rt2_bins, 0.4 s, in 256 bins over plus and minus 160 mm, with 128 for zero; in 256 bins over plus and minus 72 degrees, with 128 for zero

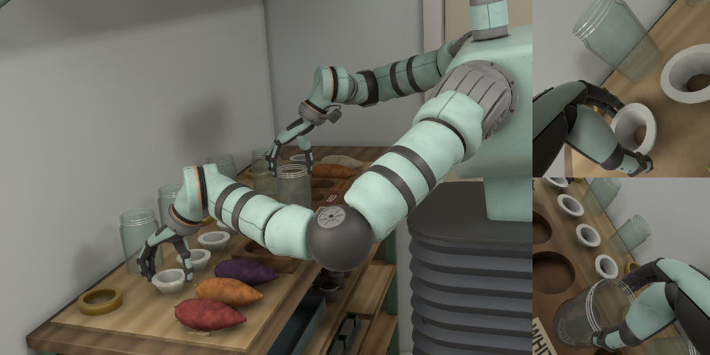R 439 0 137, -1 0 -100, 94 34 -1, 61, tips 13 4 105, 18 78 106, 3 77 105. L 568 344 40, 0 0 -100, -100 0 0, 63, tips 13 -1 104, 18 -78 105, 3 -76 105. Base. Camera -17 1247 539, 37 -88 -30, -93 -36 -9

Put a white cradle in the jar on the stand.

0 128 128 125 128 128 128 108 128 128 128 128 128 128 128 128 128 128 128 128 128 128 128 112 129 113 127 128 139 129 128 134 128 128 128 128
